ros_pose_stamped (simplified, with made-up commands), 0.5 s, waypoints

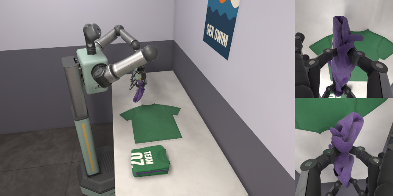R 405 -42 1054, 3 18 -98, -95 30 3, 8, tips 0 -14 144, 23 88 141, 0 11 145, -23 78 145. L 449 81 1055, -1 -5 -100, 95 -31 0, 7, tips 0 14 144, 23 -78 145, 0 -10 145, -23 -78 145. Base. Camera -151 -1500 1939, 33 77 -54, 92 -40 -1
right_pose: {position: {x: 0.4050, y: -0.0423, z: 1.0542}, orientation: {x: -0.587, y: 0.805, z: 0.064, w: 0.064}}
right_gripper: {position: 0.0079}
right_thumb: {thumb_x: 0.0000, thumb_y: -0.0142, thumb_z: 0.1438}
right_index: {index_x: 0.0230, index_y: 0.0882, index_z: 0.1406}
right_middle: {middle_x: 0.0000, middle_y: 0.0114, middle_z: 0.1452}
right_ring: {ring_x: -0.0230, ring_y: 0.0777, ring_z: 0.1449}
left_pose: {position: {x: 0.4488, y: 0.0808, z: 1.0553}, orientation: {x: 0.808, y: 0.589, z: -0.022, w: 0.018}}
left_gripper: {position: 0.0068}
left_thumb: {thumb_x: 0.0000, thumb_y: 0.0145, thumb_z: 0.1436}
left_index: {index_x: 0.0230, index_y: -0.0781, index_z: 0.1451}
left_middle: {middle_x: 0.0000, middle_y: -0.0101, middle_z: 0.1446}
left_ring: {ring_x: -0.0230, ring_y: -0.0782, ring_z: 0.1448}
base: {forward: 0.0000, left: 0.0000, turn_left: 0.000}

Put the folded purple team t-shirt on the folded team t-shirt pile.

right_pose: {position: {x: 0.4082, y: -0.0591, z: 1.0547}, orientation: {x: -0.671, y: 0.736, z: 0.070, w: 0.058}}
right_gripper: {position: 0.0001}
right_thumb: {thumb_x: 0.0000, thumb_y: -0.0070, thumb_z: 0.1410}
right_index: {index_x: 0.0230, index_y: 0.0893, index_z: 0.1395}
right_middle: {middle_x: 0.0000, middle_y: -0.0001, middle_z: 0.1403}
right_ring: {ring_x: -0.0230, ring_y: 0.0773, ring_z: 0.1450}
left_pose: {position: {x: 0.4238, y: 0.0704, z: 1.0559}, orientation: {x: 0.739, y: 0.673, z: -0.019, w: 0.020}}
left_gripper: {position: 0.0000}
left_thumb: {thumb_x: 0.0000, thumb_y: 0.0083, thumb_z: 0.1409}
left_index: {index_x: 0.0230, index_y: -0.0783, index_z: 0.1453}
left_middle: {middle_x: 0.0000, middle_y: -0.0005, middle_z: 0.1406}
left_ring: {ring_x: -0.0230, ring_y: -0.0779, ring_z: 0.1449}
base: {forward: 0.0000, left: -0.0001, turn_left: 0.000}
